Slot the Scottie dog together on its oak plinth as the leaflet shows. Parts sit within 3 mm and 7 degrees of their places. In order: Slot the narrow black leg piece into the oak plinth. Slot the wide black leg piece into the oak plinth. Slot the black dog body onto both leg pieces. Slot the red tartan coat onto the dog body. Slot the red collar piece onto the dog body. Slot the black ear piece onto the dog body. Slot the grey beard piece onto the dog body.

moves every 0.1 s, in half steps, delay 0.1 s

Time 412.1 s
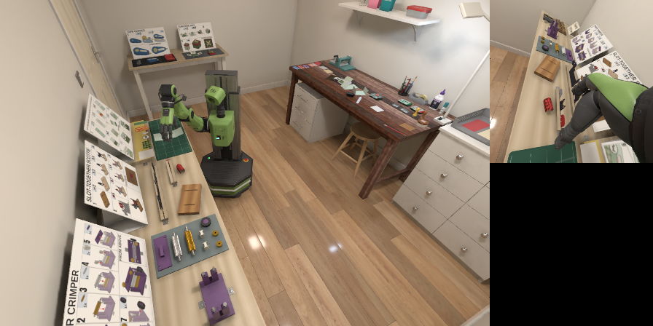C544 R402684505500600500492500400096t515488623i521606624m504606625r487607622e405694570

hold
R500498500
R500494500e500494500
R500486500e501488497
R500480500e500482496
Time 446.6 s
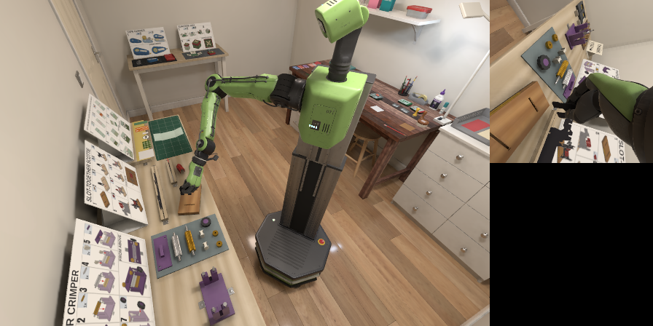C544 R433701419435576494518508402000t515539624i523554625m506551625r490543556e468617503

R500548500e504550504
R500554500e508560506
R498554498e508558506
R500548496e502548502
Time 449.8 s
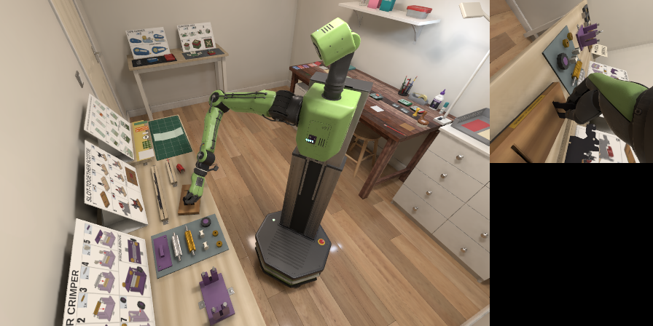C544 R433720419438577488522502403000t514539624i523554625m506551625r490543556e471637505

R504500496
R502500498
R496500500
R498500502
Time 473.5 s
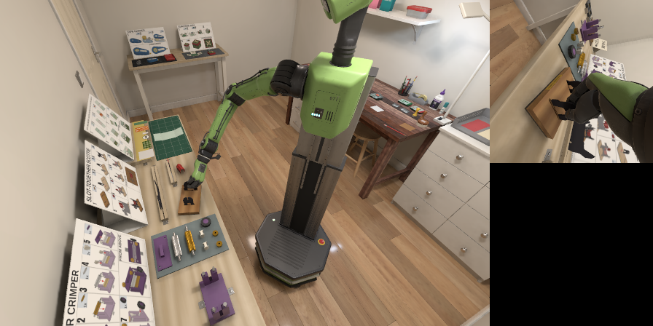C544 R431719442434575492517504402000t515539624i524553625m506552626r490543556e490632513

R500506500498500500500
R500504500498500500500
R498504500498500500500
hold
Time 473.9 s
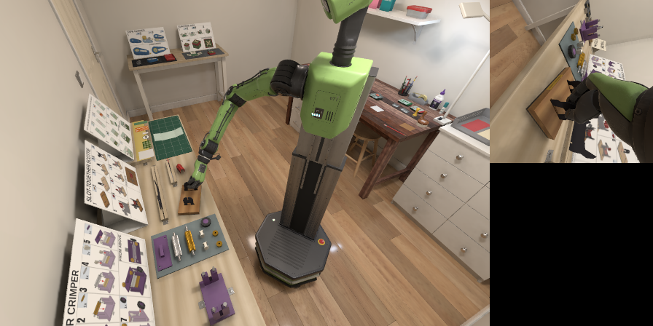C544 R431720442434575491517502401000t515539624i524553625m506552626r490543556e491633512

R502502498
R506500496
R502500498
R496500502
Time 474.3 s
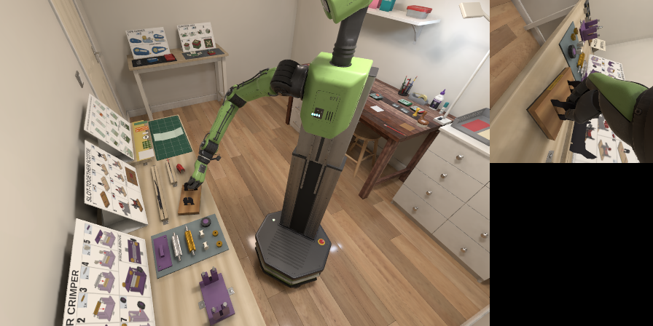C544 R431720442434574490517502401000t515539624i524553625m506552626r490543556e491634512

R498500504
R504500504
R502500504
R496500504
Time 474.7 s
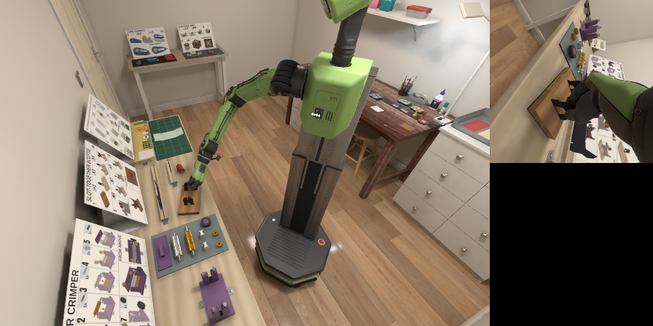C544 R431720442434575490517502401000t515539624i524553625m506552626r490543556e491633512

R498500500
R504500498
R502500496
R498502498498500502500
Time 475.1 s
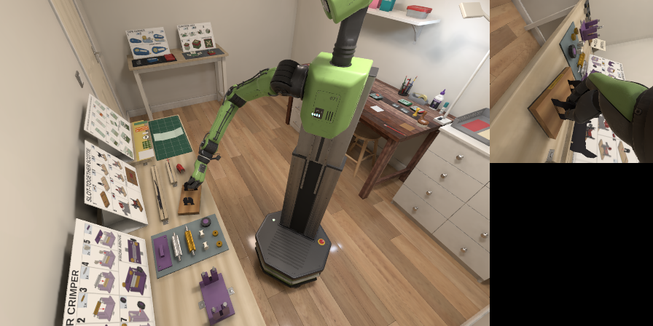C544 R431720442434575490517502401000t515539624i524553625m506552626r490543556e491633512

R500502496
R504500496500500500500
R502500498
R496500502
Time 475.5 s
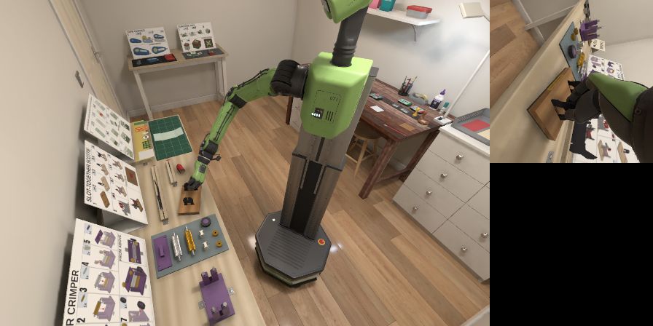C544 R431720441434574490517501401000t515539624i524553625m506552626r490543556e492634512

R498500504
R504500504
R502500504
R496500504
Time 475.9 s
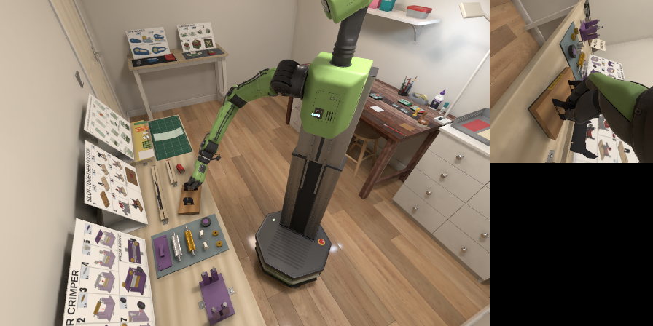C544 R431720442434574490517501401000t516539624i524553625m506552626r490543556e492634512

R500500502
R504500498502500500500
R504500498500500500500
R500502498
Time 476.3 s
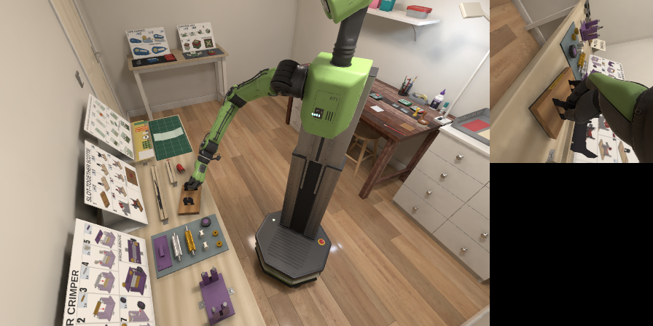C544 R431720442434574490517502401000t516539624i524553625m506551625r490543556e492634512

hold
hold
hold
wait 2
R502504498504498504500
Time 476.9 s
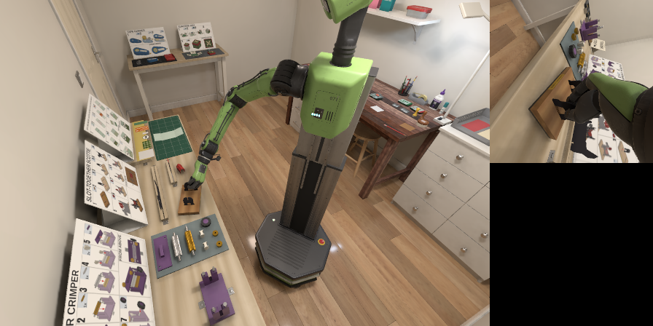C544 R431721442434574490517501401000t516539624i524553625m506551625r490543556e492634512

R504508496506498508500
R504510498
R504510500
R504508502500500500500
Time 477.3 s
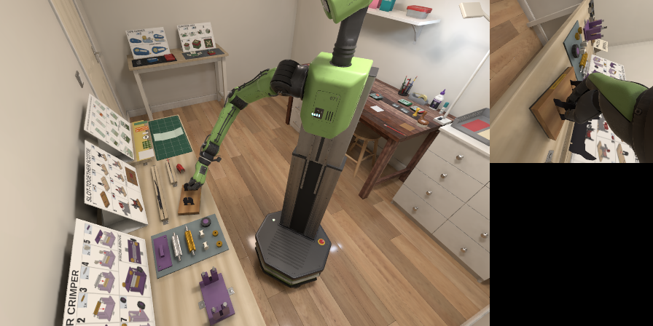C544 R431722441431572491518504402000t515539624i524552625m506551625r490543556e493636511

Rt502516494i498493497
hold
hold
R502496502500500498500
R502488502500500496500
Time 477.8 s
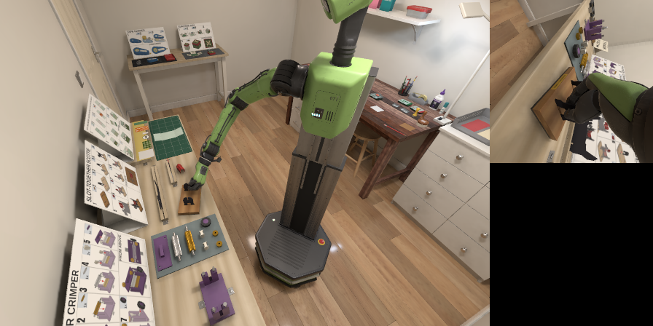C544 R431722442431572491518504402000t516539625i524552625m506551625r490543556e494637511

R500482500502500494500
R500482498
R500488500
R500496500500500498500t500515494
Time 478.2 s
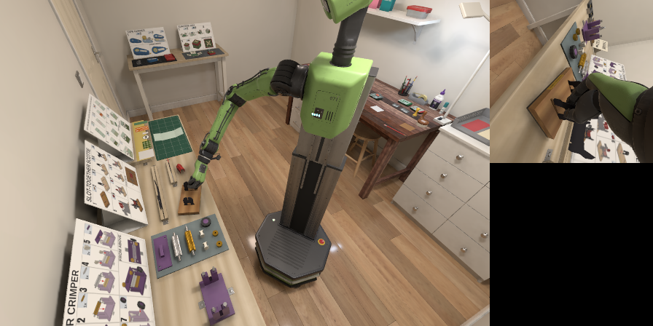C544 R432719442433574491518505402000t517539624i524553625m506551625r490543556e491633512

hold
hold
hold
R500494498
R500482498e500482500
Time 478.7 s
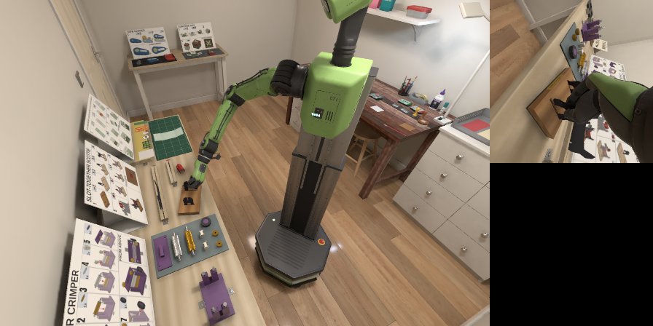C544 R432719442434574491518504402000t517539624i524553625m506551625r490543556e490632513

R500464500t499515494m500495497e500464500
R502452502e500452500
R504450502e498448502
R502456500e504458500
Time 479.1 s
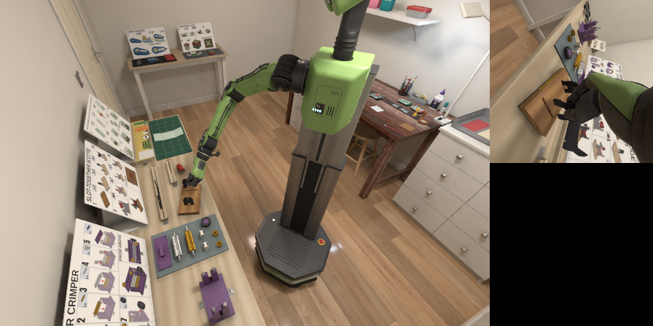C544 R431712442434574491518505402000t516539624i524553625m506551625r490543556e490625513

R500470500e504472500
hold
hold
hold
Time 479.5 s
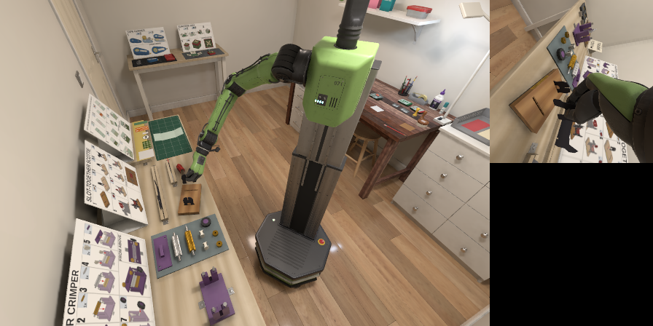C544 R432706442434574491518505402000t516539624i524553625m506552625r490543556e490619513

R500498498
Rt498515495i498493498
R500504500500500502500
R496520504500500508500
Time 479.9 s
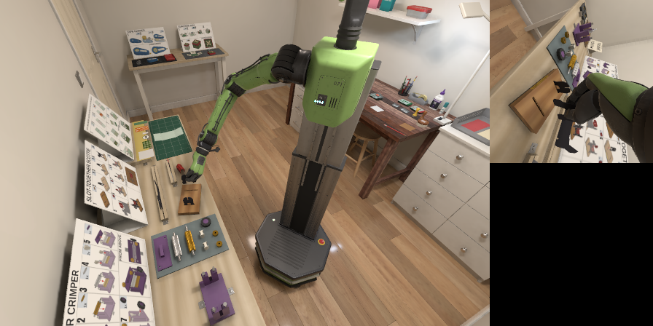C544 R432706442434574491518505402000t516539624i524553625m506552625r490543556e490619513

R496536504502500512500
R500544502502500514500
R504544498502498514500
R508542494502498512500
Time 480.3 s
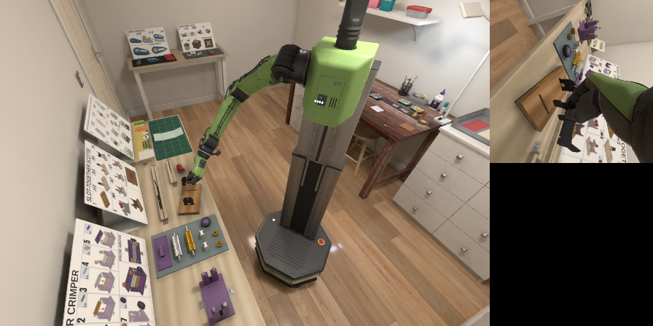C544 R431711442429570492517506402000t516539624i523553625m506552625r490543556e496627510

R508536492502498510500
R506522494
hold
hold
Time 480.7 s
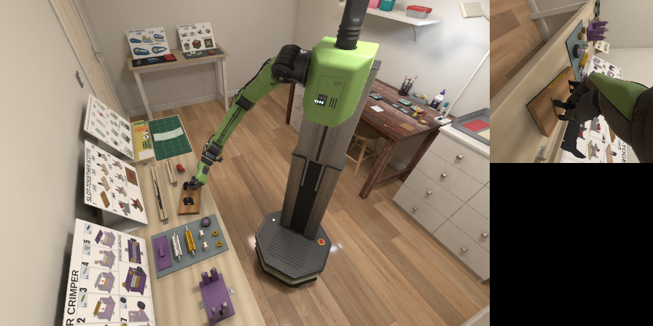C544 R432719441424564491518509402000t516539624i523553625m506552625r490543556e501635506

hold
hold
R500502502494502496500
R502504504488502494500
R502506504490502496500
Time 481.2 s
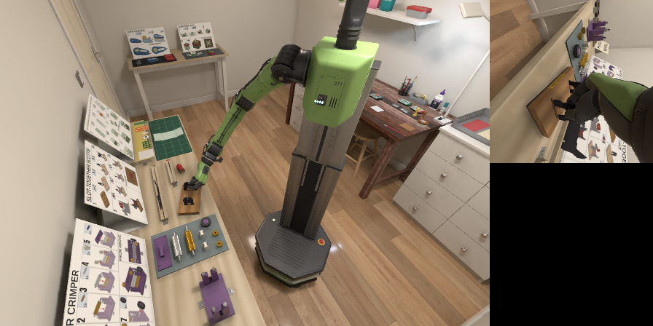C544 R432719441424565491518507402000t516539624i523553625m506552625r490543556e501635506

R500504502
R498504498498500500500
R498502496498500502500
R502502496
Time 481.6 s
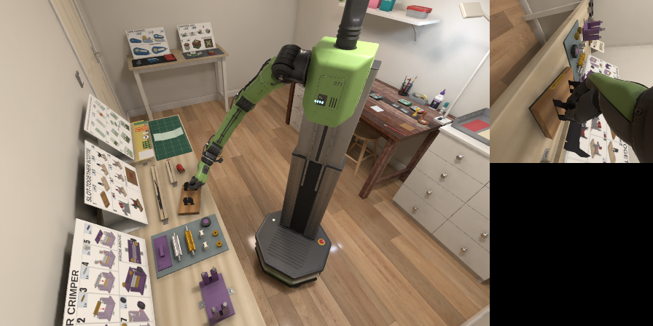C544 R432720442426566488517502402000t516539624i523553625m506552625r490543556e502636505

R506500498500500500500t498515494
R502500500
R496500502
R498500504
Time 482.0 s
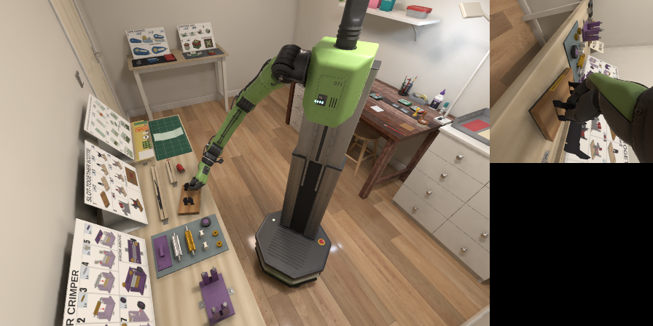C544 R432721441426566488517501402000t515539624i523553625m506552625r490543556e502637505

R504500506502500498500
R502500506
R496500504500500500500
R498500500
